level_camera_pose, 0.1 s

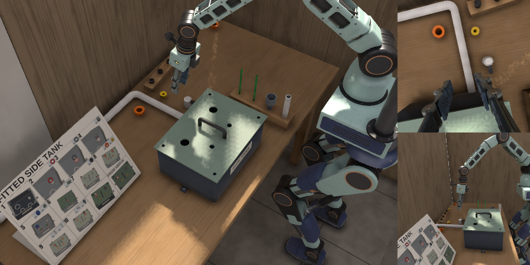R -77 1123 1133, -15 98 10, 52 0 85, 44. Base. Camera 1324, -1 78 63, 100 1 0
R481781533485598510552500585044 B500500500

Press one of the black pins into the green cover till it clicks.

R474786544479597512552501586044
